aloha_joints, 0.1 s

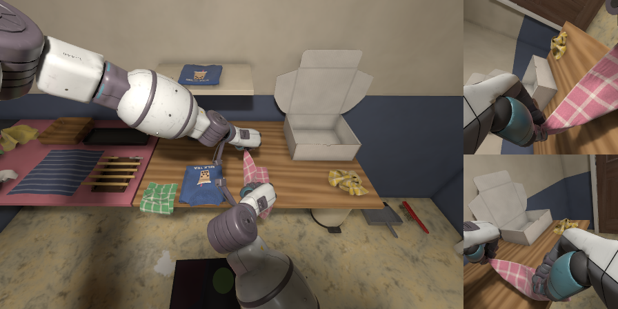R joints 20 8 -37 127 -43 -93 113, 589 -57 950, 71 23 -66, 30 -95 0, 0, tips 21 51 154, 30 63 155, 6 58 154. L joints 119 21 -134 94 3 -14 63, 797 -58 954, 58 0 -81, -12 99 -9, 0, tips 19 -49 154, 30 -63 155, 6 -61 155. Torso joints 524. Base. Head 0 43. Camera 165 0 1504, 73 0 -68, 0 -100 0
[2.082, 0.358, -2.344, 1.643, 0.060, -0.236, 1.103, 0.00, 0.019, -0.049, 0.154, 0.030, -0.063, 0.155, 0.006, -0.061, 0.155, 0.343, 0.138, -0.642, 2.216, -0.749, -1.629, 1.971, 0.00, 0.021, 0.051, 0.154, 0.030, 0.063, 0.155, 0.006, 0.058, 0.154, 0.524, 0.000, 0.000, 0.000, -0.001, 0.752]

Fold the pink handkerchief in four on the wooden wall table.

[2.044, 0.400, -2.331, 1.640, 0.022, -0.226, 1.088, 0.00, 0.023, -0.068, 0.149, 0.029, -0.051, 0.151, 0.007, -0.056, 0.152, 0.337, 0.115, -0.673, 2.168, -0.781, -1.610, 2.007, 0.00, 0.023, 0.067, 0.148, 0.029, 0.051, 0.150, 0.006, 0.055, 0.152, 0.524, 0.000, 0.000, 0.000, -0.003, 0.752]
